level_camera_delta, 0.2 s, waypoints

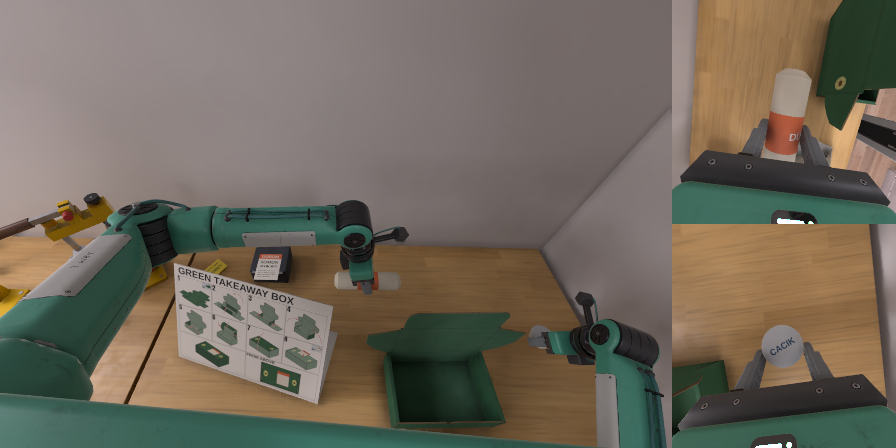R 539 734 256, 1 94 34, 100 -2 2, 55. L 75 595 355, 21 98 0, -2 1 -100, 46. Base. Camera 1732, 0 74 67, 100 0 0

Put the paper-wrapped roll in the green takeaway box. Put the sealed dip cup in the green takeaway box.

R475493461500500500497 L515462468500500500496 B500500500
